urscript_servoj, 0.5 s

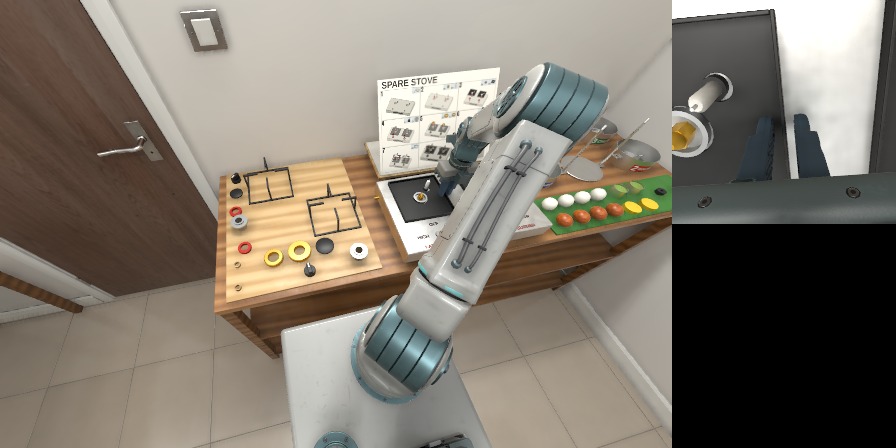R joints 51 43 16 93 -15 46 -28, 485 -357 87, 0 1 -100, -3 -100 -1, 16. Torso joints 546. Base. Head -14 54. Camera -6 133 728, 57 -14 -81, -24 -97 0
servoj([0.8960, 0.7573, 0.2816, 1.6216, -0.2581, 0.8092, -0.4808])
rq_move(218)
set_torso([0.546])
set_base([0.000, 0.000, 0.0000])
set_head([-0.2373, 0.9483])

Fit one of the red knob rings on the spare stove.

servoj([0.8935, 0.6918, 0.2949, 1.6375, -0.2380, 0.8564, -0.4789])
rq_move(134)
